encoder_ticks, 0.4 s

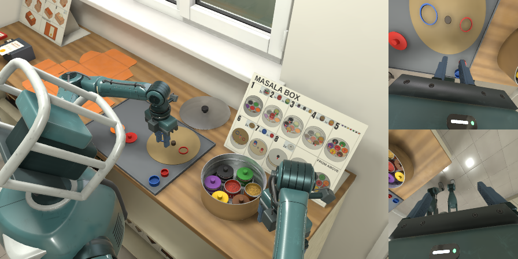R joints 115 49 -92 98 -71 105 -129, 442 -237 290, 0 0 -100, 0 -100 0, 110. L joints 68 72 -65 118 86 -96 66, 387 324 109, 0 -1 -100, 37 -93 1, 28. Torso joints 397. Base. Camera 86 -553 1035, 31 65 -69, 90 -43 0
3360,2609,1006,3165,1244,3241,584,110,2816,2867,1307,3386,3022,958,2794,28,397,0,0,2048

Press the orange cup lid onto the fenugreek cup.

3360,2608,1006,3165,1244,3241,584,110,2755,3065,1311,3391,3057,1051,2620,28,397,0,0,2048
